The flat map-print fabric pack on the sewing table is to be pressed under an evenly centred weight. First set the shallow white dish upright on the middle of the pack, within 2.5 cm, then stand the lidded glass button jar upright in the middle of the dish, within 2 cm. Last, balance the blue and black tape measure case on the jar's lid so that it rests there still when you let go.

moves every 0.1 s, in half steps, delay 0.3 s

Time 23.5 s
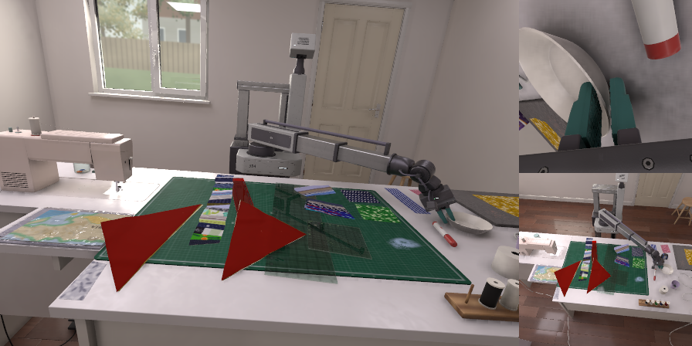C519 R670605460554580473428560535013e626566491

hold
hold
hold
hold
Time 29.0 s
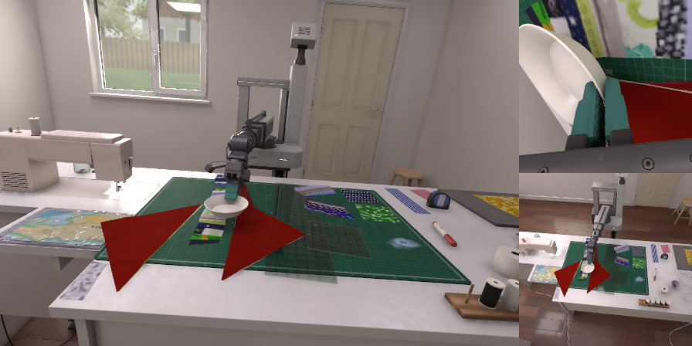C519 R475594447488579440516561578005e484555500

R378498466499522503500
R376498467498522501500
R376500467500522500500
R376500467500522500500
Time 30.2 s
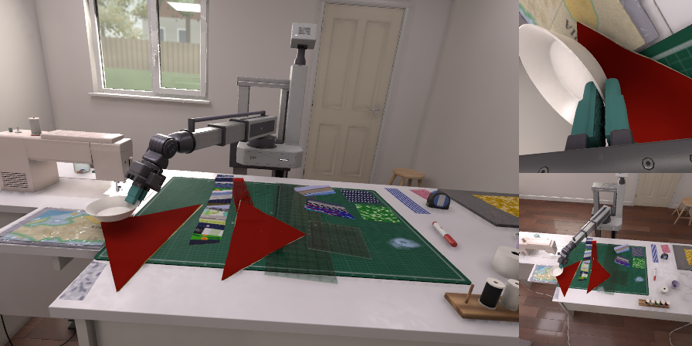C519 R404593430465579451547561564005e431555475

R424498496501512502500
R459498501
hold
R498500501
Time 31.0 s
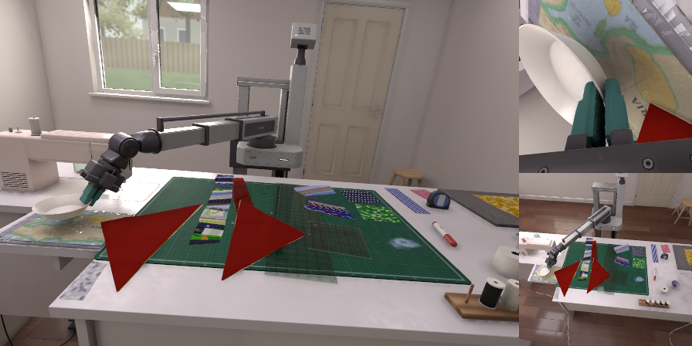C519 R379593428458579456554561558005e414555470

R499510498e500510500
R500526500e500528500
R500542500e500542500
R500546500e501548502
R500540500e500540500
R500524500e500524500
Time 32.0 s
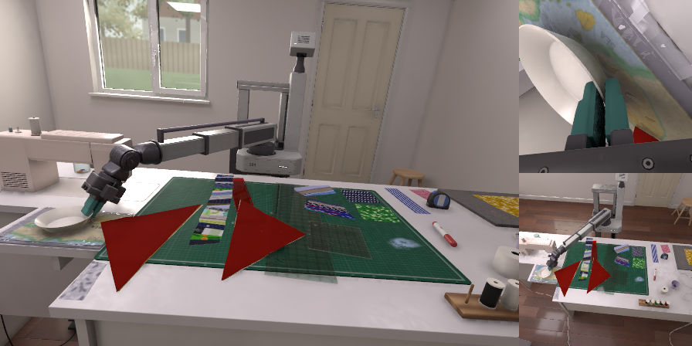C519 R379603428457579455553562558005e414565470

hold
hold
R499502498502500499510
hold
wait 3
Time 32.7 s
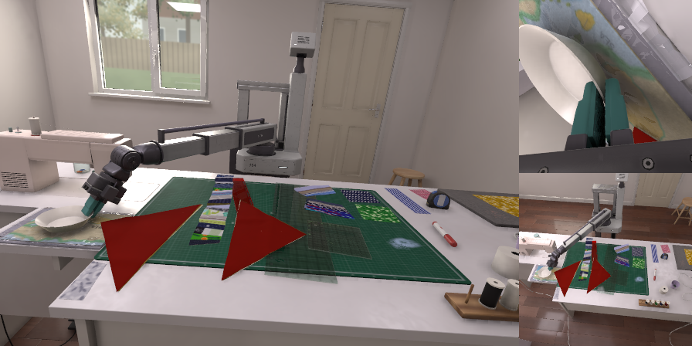C519 R379603428457578455553562557005e414565470

hold
R500500500500500500504
R504494505496500502500
R510486513491502509509
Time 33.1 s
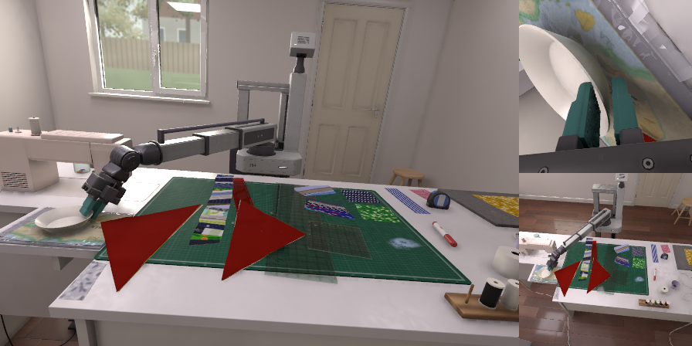C519 R379603427457579455553562558015e414565470

R520480526488502512500
R534480537488500512500
R533486536491500509500
hold
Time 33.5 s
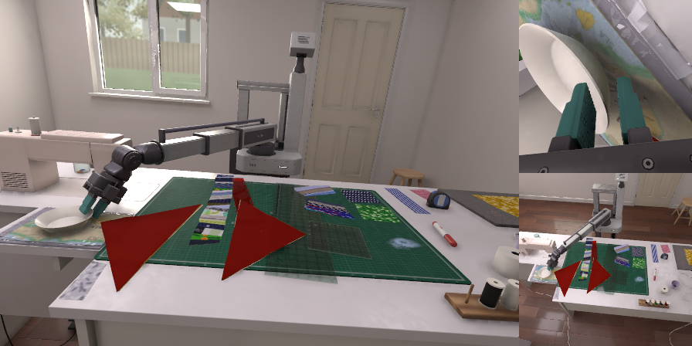C519 R380602428456577454552564556028e416565472

hold
hold
R500500500
hold
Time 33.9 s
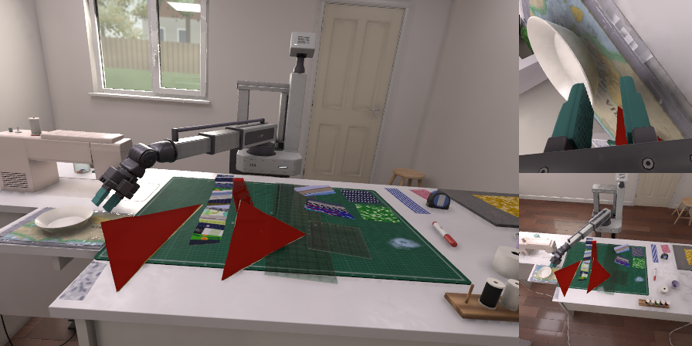C519 R385599434451571449548571551028e423565480

hold
R500494500e498494501
R500480500e498480501
R500466500e498464501
R500460500e498458501
R500466500e498464501
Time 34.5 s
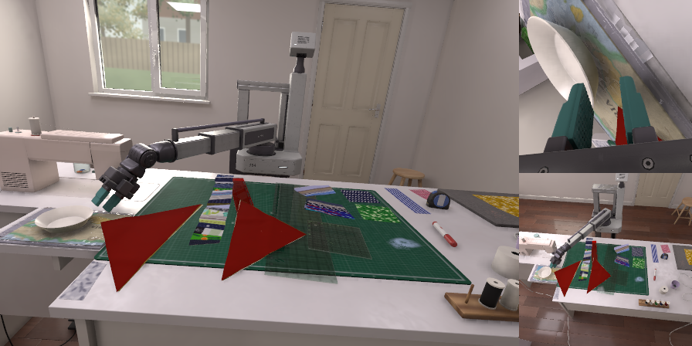C519 R385598434451571449548571551028e423563480

R500480500e498480501
R500494500
hold
hold
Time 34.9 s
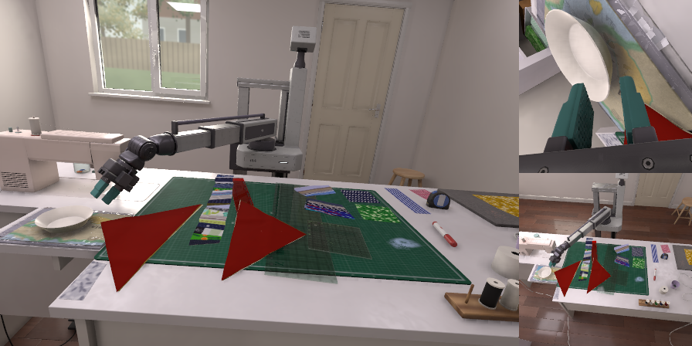C519 R385592434451571449548571551028e423558480

R520504520505494502503
R539506544511488506507
R557506573517482508500
R556508591520480511512
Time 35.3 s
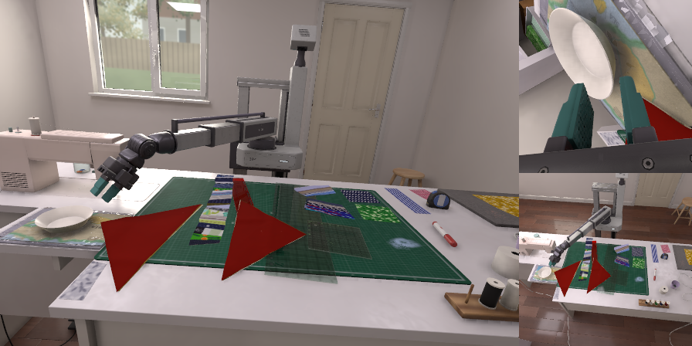C519 R386592435451571449548570553028e424557481

R550508607523480512500
R538508615523482512504
R528510619522484510500
R522510619522486510505
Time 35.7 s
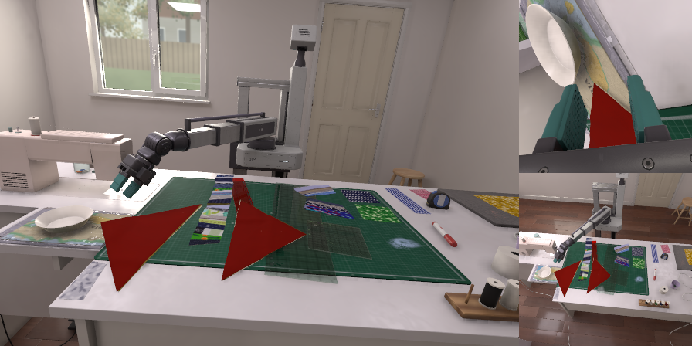C519 R397593452452574452535566567041e434557496

R517510622524488509500
R512508621524488509505
R503508621523488507500
R491508622524488509506
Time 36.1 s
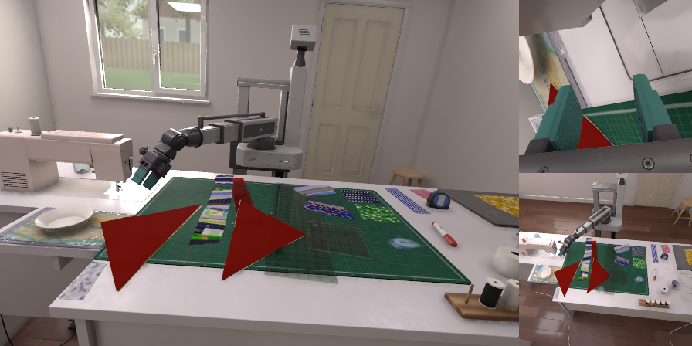C519 R402594472452577458524558578050e439557511

R472508620526490508500
R453508611527490508506
R433508600527492508500
R417506589527492508505
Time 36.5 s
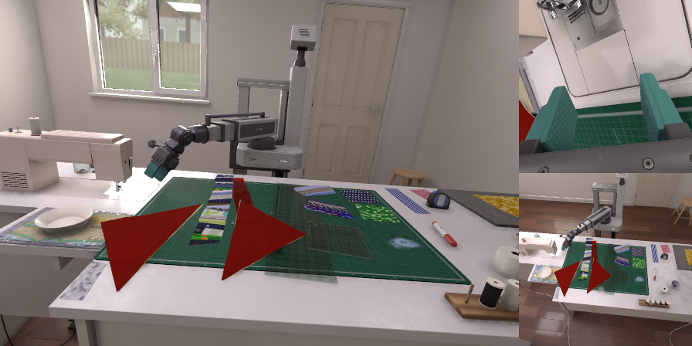C519 R401596499450580467513545589061e442557534

R402504574525492507500
R391504561523492507505
R384502549522492506500
R383502541522492506504
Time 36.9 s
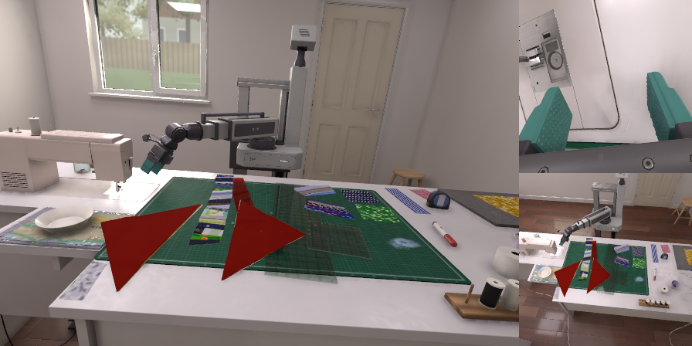C519 R386597517448583478505529596072e431557544

R380500536521492504500
R379502534519492504505
R379502534519490503500
R383502532519490503500
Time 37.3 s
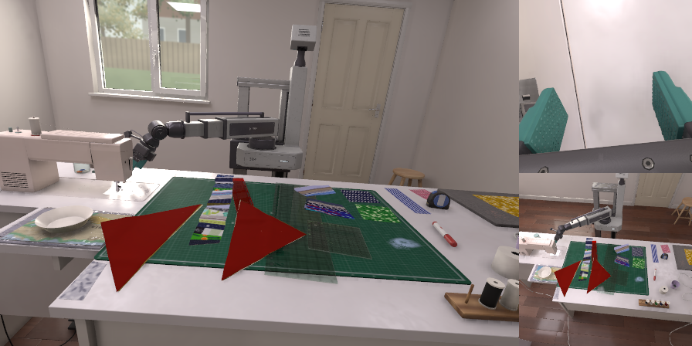C519 R364598526447584486498515599081e411557546

R402500526516490502500
R427498519512494501500
R459498512507496501500
R482498504503498501503
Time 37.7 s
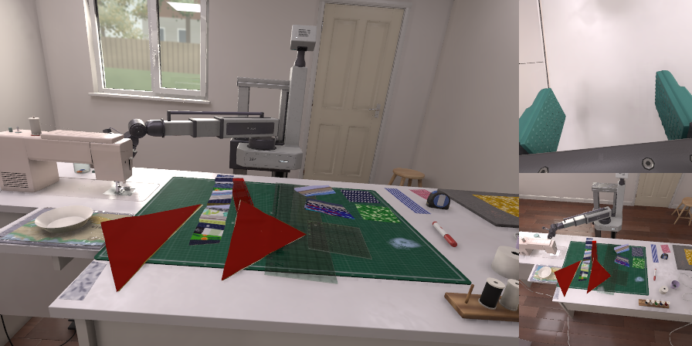C519 R343598532447584493491503600086e391557548

hold
hold
hold
hold
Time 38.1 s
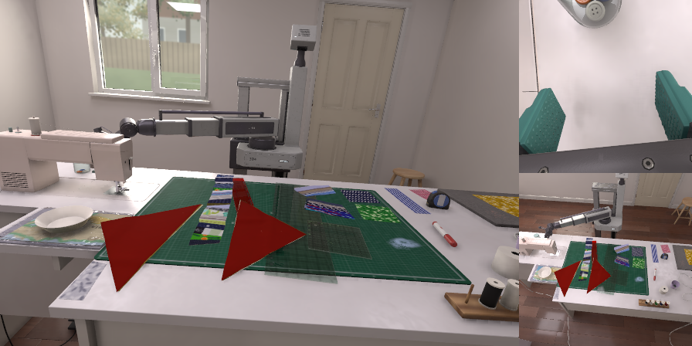C519 R337598534447584494489500599087e386557548

hold
R477500497
R451500493500500500497
R423502490
R410500489
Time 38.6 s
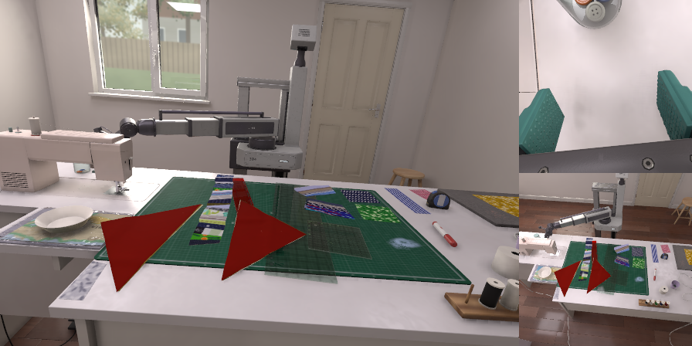C519 R336598534446584494489500599089e385557548

R410500489500500500490
R422500491501500502484
R440500494
R457500497
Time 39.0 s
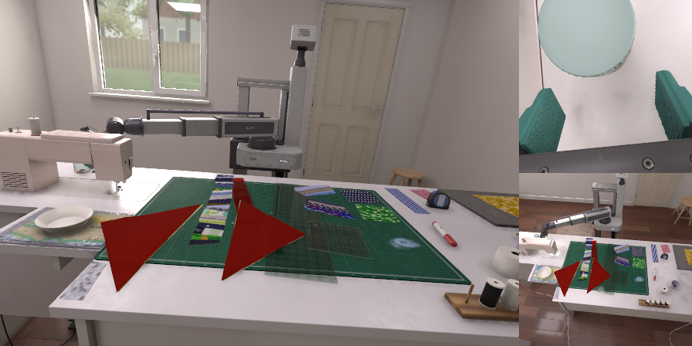C519 R320598532447584494489500599078e369557545

R477500497
hold
hold
R500500500500500500460
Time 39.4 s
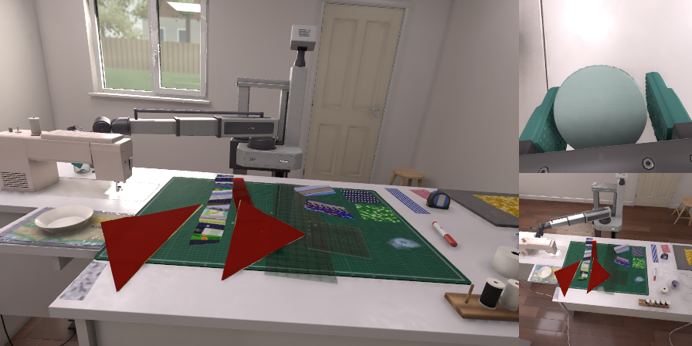C519 R311598531446584494489500599070e361557544

R500500500500500500460
R500500500500500500460
R500500500500500500460
R500500500500500500460
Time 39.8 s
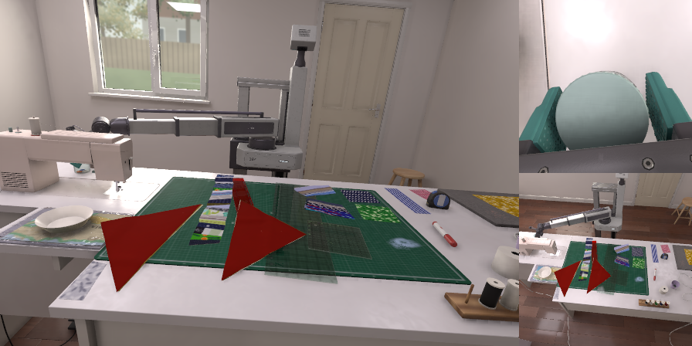C519 R311598531446584494489500599066e360557544

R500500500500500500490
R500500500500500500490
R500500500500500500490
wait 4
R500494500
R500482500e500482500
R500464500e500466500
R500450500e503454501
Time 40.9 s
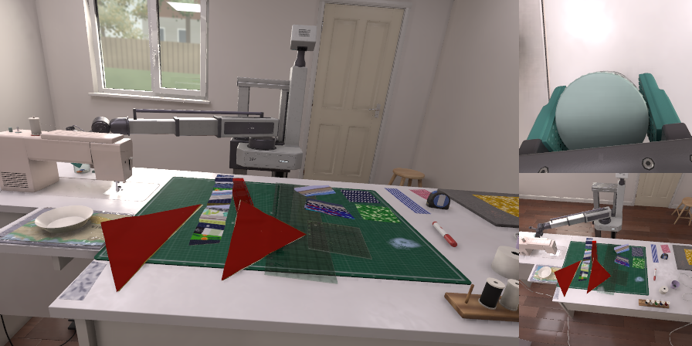C519 R311598531446584494489500599059e360557544

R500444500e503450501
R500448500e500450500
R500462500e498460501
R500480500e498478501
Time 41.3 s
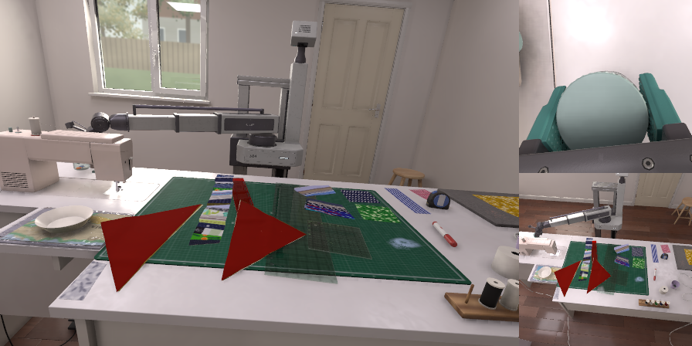C519 R311591531446584494489500599060e360549544

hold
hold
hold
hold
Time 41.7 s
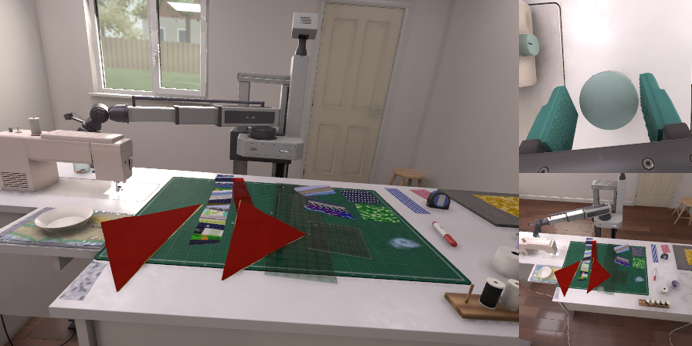C519 R311584531446584494489500599060e360543544

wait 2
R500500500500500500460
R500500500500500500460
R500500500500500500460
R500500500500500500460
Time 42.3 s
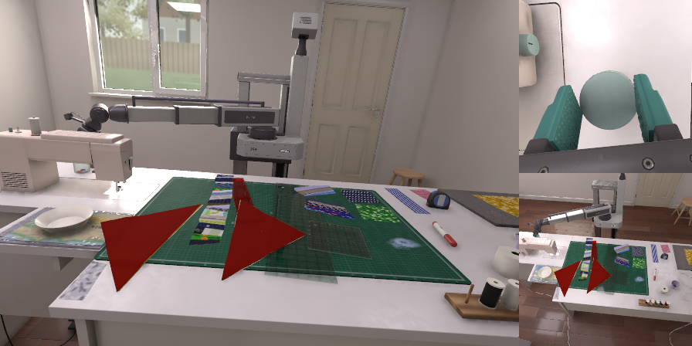C519 R311585531446584494489500599049e360543544

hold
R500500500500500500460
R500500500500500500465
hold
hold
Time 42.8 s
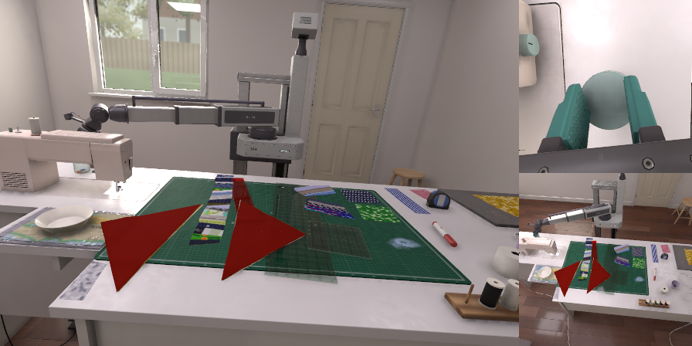C519 R311585531446584494489500599030e360543544

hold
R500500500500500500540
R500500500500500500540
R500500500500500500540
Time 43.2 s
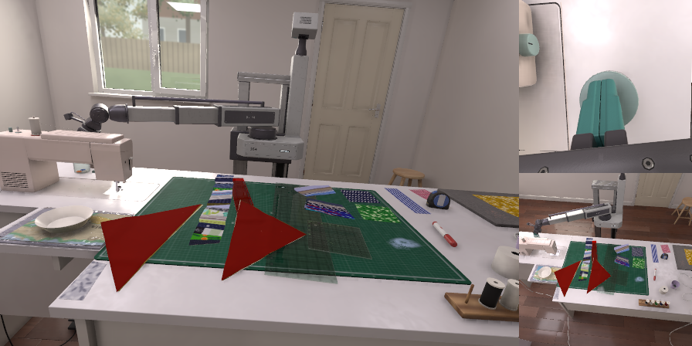C519 R311585531446584494489500599000e360543544

R500500500500500500540
R500500500500500500540
R500500500500500500540
R500500500500500500540
R500500500500500500540
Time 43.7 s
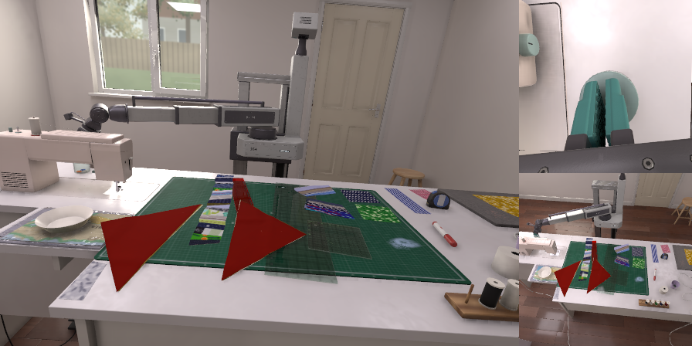C519 R311585531446584494489500599015e360543544

R500500500500500500539
hold
hold
hold
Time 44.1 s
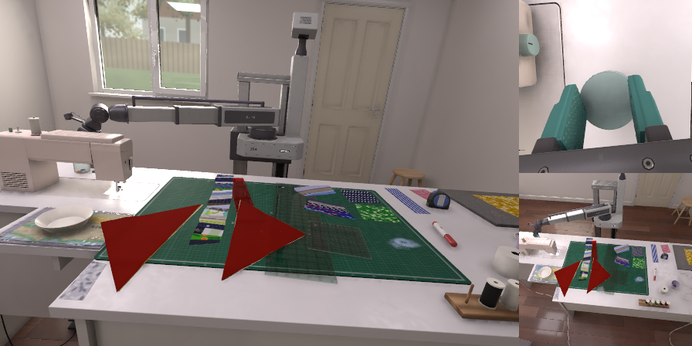C519 R311585531446584494489500599051e360543544

hold
R498500501
R496500502
R496500500
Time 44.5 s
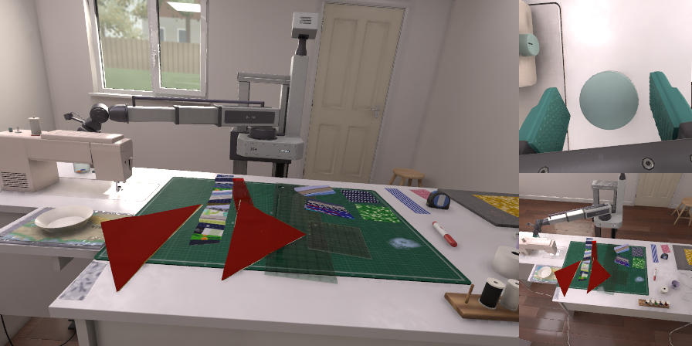C519 R311585531446584494489500599076e360543544

hold
hold
hold
R500502500
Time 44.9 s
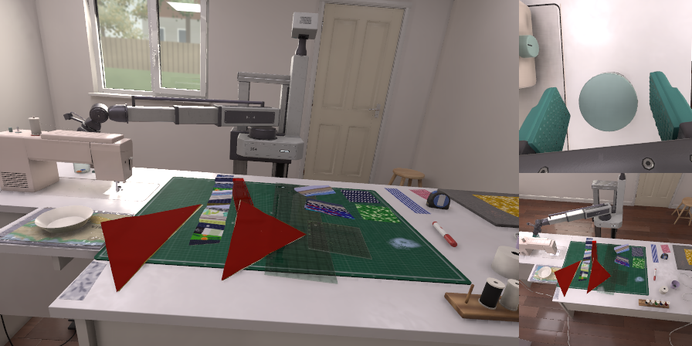C519 R310585531446584494489500599076e359543544

R500512500e498512501
R500528500e498528501
R498546501e498542501
R500554500e496548500
R500554500e498550501
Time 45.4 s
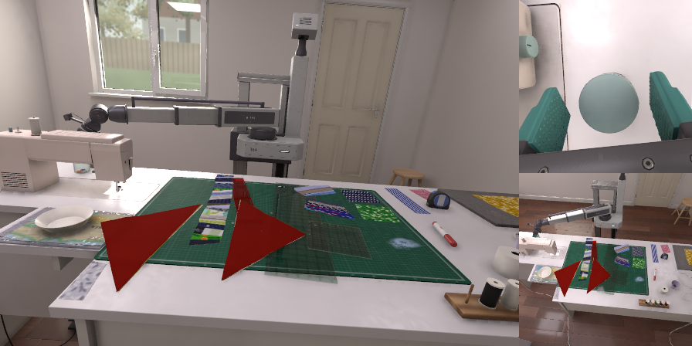C519 R310587531446584494489500599076e359546544

R500546500e502546499
R500530500e500530500
hold
hold
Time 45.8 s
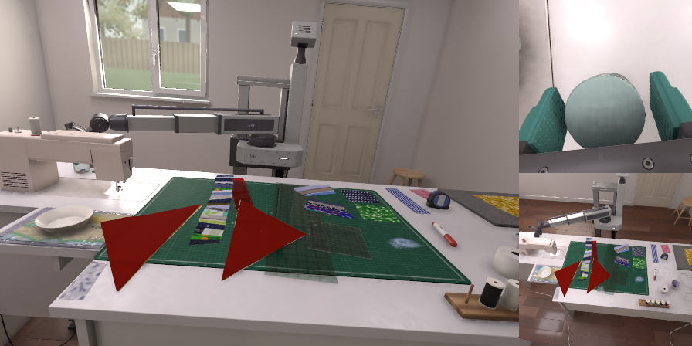C519 R310596531447584494489500599076e359553544

hold
hold
R500500500500502500460
R500500500500502500460
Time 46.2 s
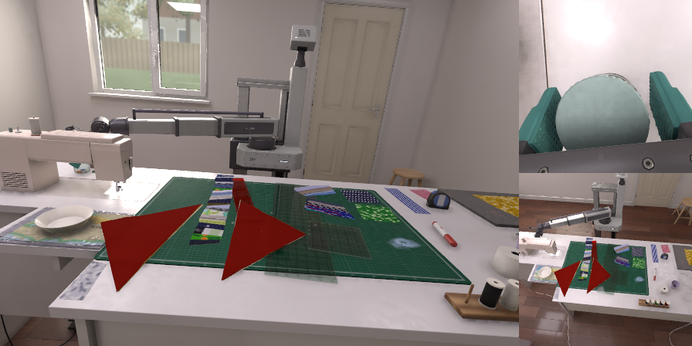C519 R310598531446584494489500599076e359557544

R500500500500500500460
hold
hold
hold
hold
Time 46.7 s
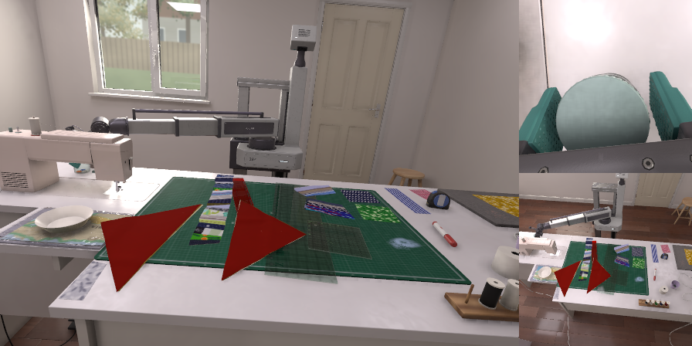C519 R310598531446584494490500599076e359557544

R500500500500500500460
R500500500500500500460
R500500500500500500490
R500500500500500500490
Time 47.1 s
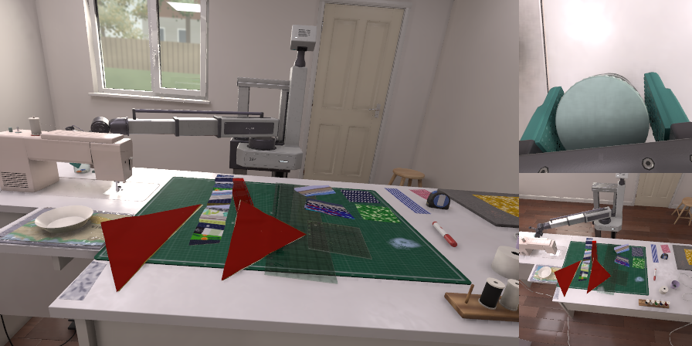C519 R310598531446584494490500599059e359557544

R500500500500500500490
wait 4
R500498500
R500488500e500488500
R500470500e500470500
R500454500e501456502
R500444500e503450501
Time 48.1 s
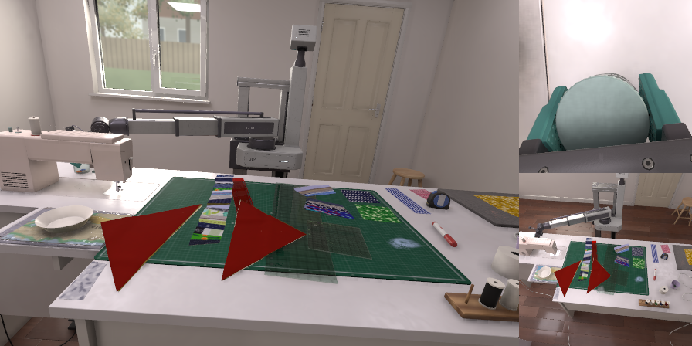C519 R310598531446584494490500599059e359557544

R500446500e503450501
R500456500e500456500
R500472500e498472501
hold
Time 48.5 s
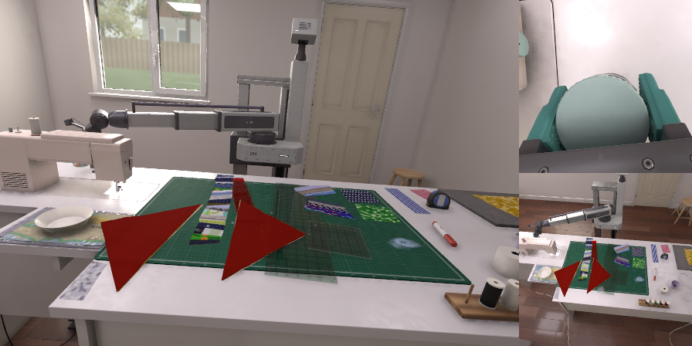C519 R310588531446584494490500599059e359547544

hold
hold
hold
R506500499
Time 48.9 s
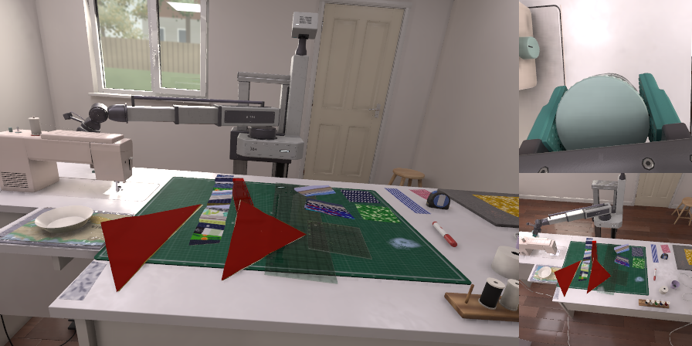C519 R310584531446584494490500599059e359543544

R530500498500498500500
R558500494500496500500
R592500490500494500500
R613500487500492500500
R623500487500490500500
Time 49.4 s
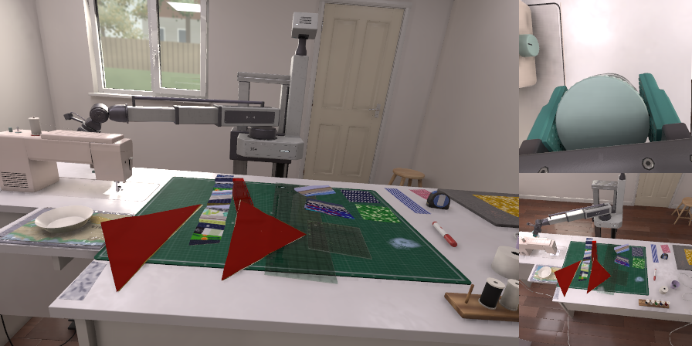C519 R312585531446584494489500599059e361543544

R627500485499490498500
R625502486499490498500
R625502486500490500500
R624500484500488500500
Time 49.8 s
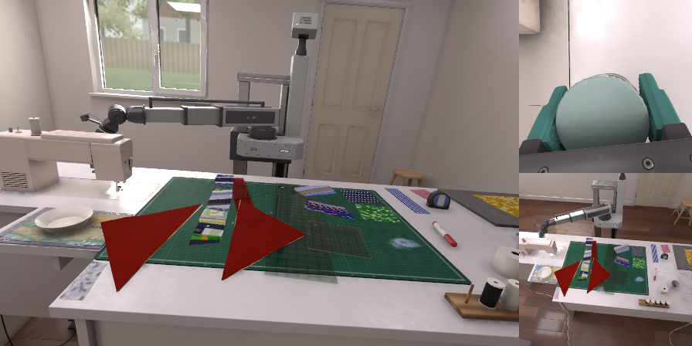C519 R332584528446584491484500599059e380543544

R623500481500486500500
R621500473499484498500
R620502464499484498500
R618502454499482498500
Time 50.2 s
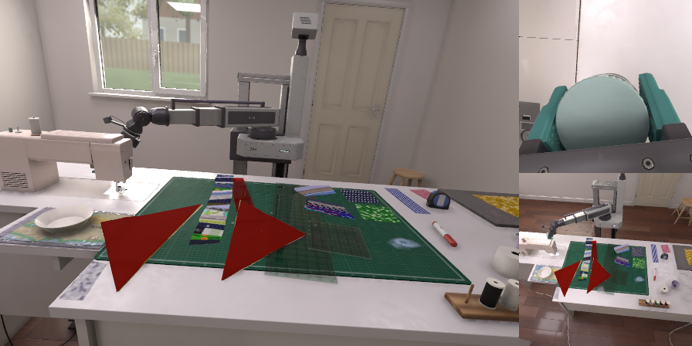C519 R360584525447584487476500597059e409543545

R613500444500478500500
R604500428500476500500
R593500413500476500500
R576502399499476498500
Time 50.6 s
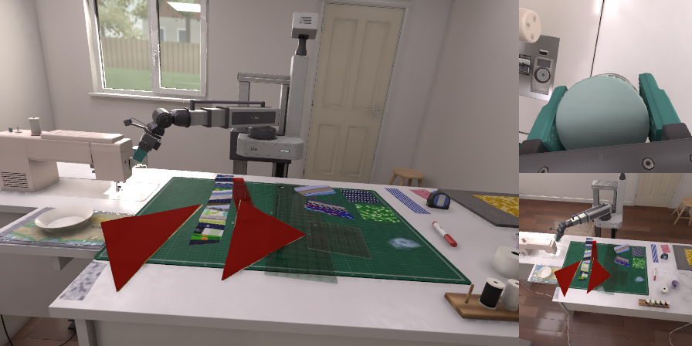C519 R380584519449584482467500594059e425543543

R563502389499476498500
R544500382499480498500
R530500375499482498500
R515500371499484498500
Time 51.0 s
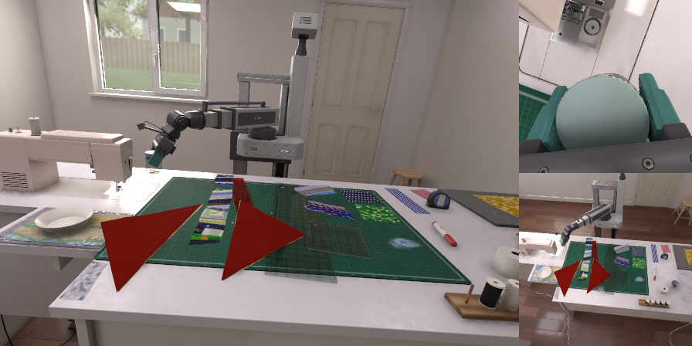C519 R400584500453584474451500587059e440543530

R506500370500484500500
R495498369498488501500
R485498371498490501500
R471500375497492499500
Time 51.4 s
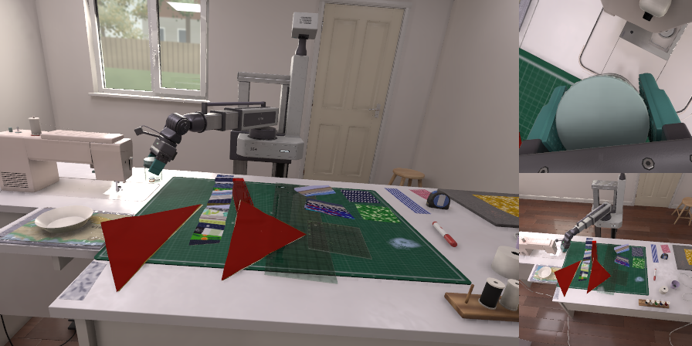C519 R406585476457585468441500581059e441543509

R458500381
R439500387500498500500
R424500398
R411498408500502500500
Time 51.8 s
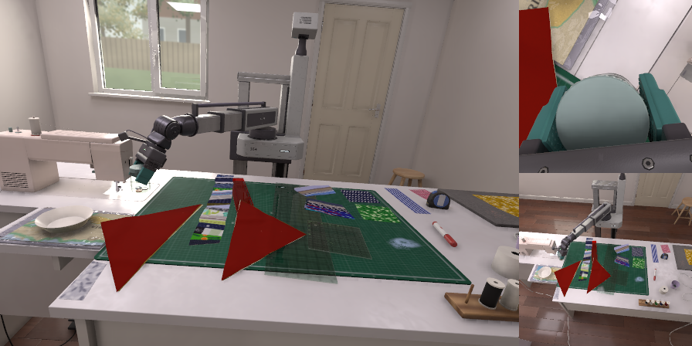C519 R402585452459584465436500577059e434543487

R407498414498504501500
R411498421498504501500
R418500429498504501500
R428498442
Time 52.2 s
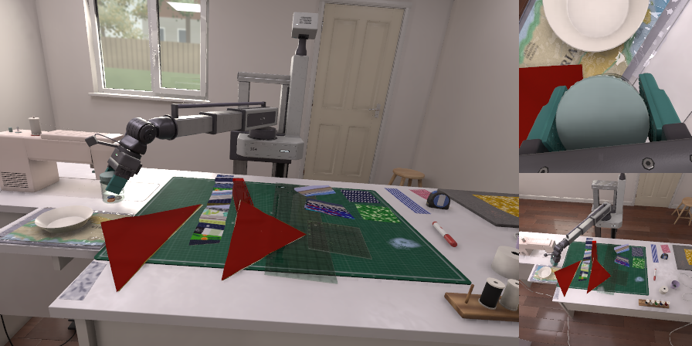C519 R387585433459585466436500577059e419543468

R443500455
R467500475
hold
hold
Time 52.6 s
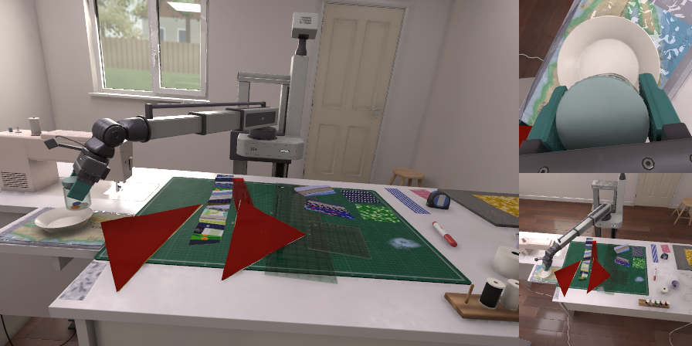C519 R374585421458584466438500578059e408543458

hold
R500504500
R500518500e502518499
R500536500e501536497
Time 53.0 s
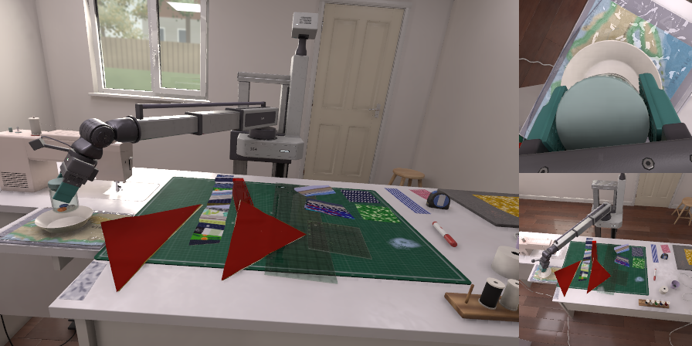C519 R369585418458584466438500578059e404543455

R500548500e501546497
R500550500e502550499
R500538500e502538499
R500520500e501522497
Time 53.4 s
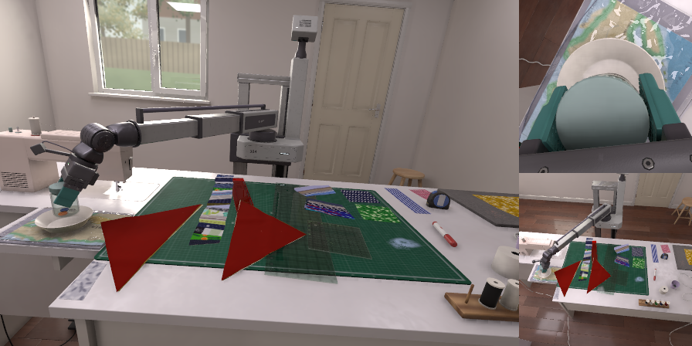C519 R369589418458584466438500578059e404547455

hold
hold
R500500500500500500500
hold
